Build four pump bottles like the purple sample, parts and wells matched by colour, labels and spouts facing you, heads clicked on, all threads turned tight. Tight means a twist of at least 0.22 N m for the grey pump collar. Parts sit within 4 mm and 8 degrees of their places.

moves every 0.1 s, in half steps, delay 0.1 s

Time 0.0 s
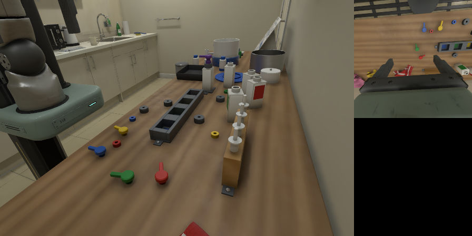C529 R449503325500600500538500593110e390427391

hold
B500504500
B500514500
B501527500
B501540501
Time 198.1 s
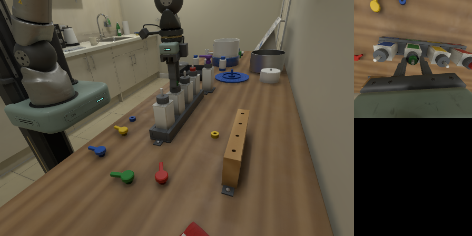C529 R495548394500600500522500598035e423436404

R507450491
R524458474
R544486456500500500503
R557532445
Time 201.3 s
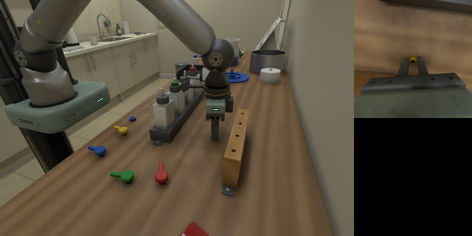C529 R523579366501600500521500598023e454466387

R480432552
R472426571
R467420581
R467420583
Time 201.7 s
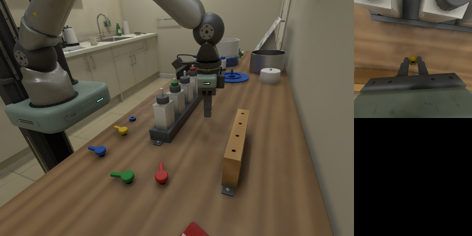C529 R518563380501600500521500598023e444453396

R467422581
R467422583
R467422583
R467426581
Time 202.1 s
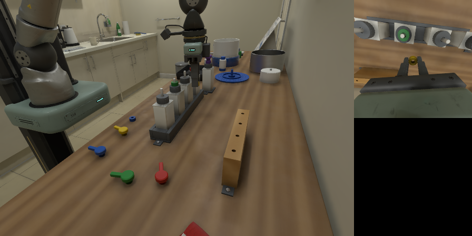C529 R510545398501600500521500598023e432441405

R469438577
R472456571
R480490550
R490516527
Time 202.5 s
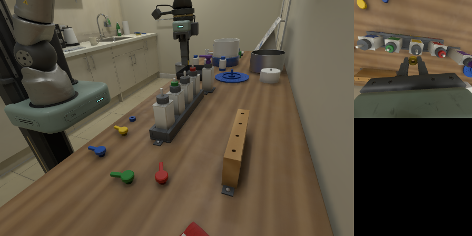C529 R504536413501600500521500598023e423436411

R497518510
R500506502
hold
hold
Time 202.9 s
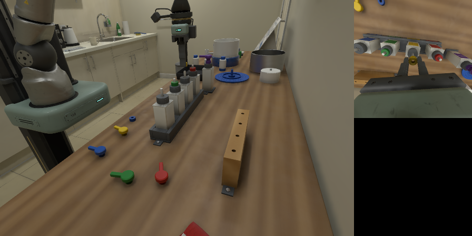C529 R504538414500600500521500598023e424436411

hold
R500512500
R500522500500500502500
R502524500
